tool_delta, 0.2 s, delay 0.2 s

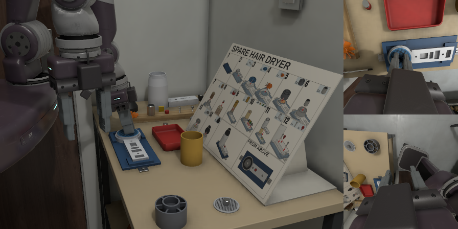R -144 227 540, 0 100 0, -85 0 -53, 52. L -125 388 919, 21 98 2, 6 1 -100, 14. Base. Camera 429, 0 35 94, 100 0 0

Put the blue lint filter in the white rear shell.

R500500500 L496500514500500500486 B500500500
